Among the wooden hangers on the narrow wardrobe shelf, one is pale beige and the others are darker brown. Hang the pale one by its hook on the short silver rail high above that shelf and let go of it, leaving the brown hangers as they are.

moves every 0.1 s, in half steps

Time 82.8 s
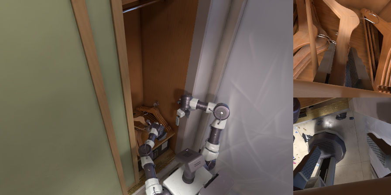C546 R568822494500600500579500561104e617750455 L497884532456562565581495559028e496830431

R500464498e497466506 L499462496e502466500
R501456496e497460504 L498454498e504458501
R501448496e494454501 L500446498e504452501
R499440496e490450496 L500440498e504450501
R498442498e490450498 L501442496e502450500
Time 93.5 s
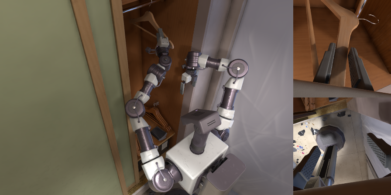C546 R568739494500600500579500561104e617667455 L520649531491464593525409467028e485700418

hold
L499496494
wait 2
L496498501502500500500
L491498507
L483502516
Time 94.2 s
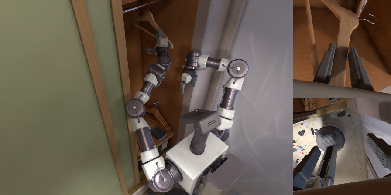C546 R568739494500600500579500561104e617667455 L519649531491464593525409467028e485700418

L479504519502500498500
L478512521
L481516517
L484520514502500500500
L486518510
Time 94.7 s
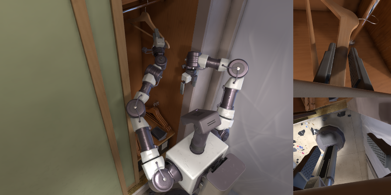C546 R568739494500600500579500561104e617667455 L514653537491463593524409466028e486703420

L489520506
L493522503502500500500
L496522499
L498520498e496508501
L499516496
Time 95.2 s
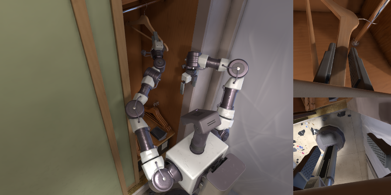C546 R568739494500600500579500561104e617667455 L513659539491463592524409466028e484706421

L499510494
L499504494
hold
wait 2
L501500494
L501504494
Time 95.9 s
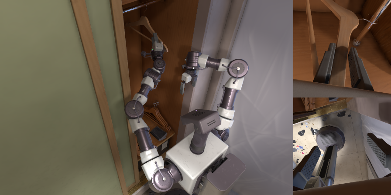C546 R568739494500600500579500561104e617667455 L513660539491463592524409466028e483706421

L499506494
L501496494
L501496494
hold
hold
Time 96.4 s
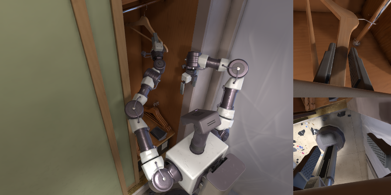C546 R568739494500600500579500561104e617667455 L513660539491463592524409466028e483706421

hold
hold
L501498494500500500516
hold
hold
L499498496
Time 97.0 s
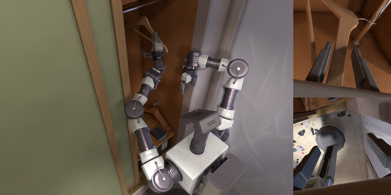C546 R568739494500600500579500561104e617667455 L513660539491463592524409466041e483706421

hold
hold
hold
L499498492502496502500
L496498489501492506500
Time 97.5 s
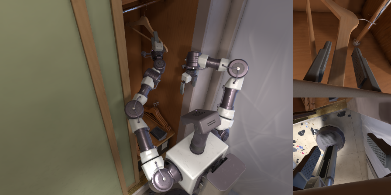C546 R568739494500600500579500561104e617667455 L513660539490463592524409466044e483706421

L494500487500488510500
L491500482500484512500
L492500476499478516500
L489498470501474520500
L485498465502470525500
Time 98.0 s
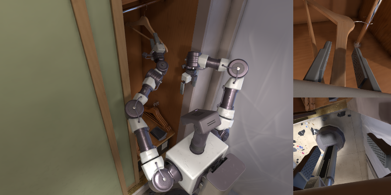C546 R568739494500600500579500561104e617667455 L511660535481461590539413471044e483703419

L484498459504468525500
L485496455506466525500
L486494451508468526500
L485492445510468526500
L483490439512470524500
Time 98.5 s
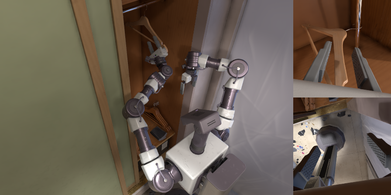C546 R568739494500600500579500561104e617667455 L508660525468451581564425480044e482697415

L480490434515472523500
L478490434518478517500
L478492436518484511500
L481494444515490505500
L484494459510494502500
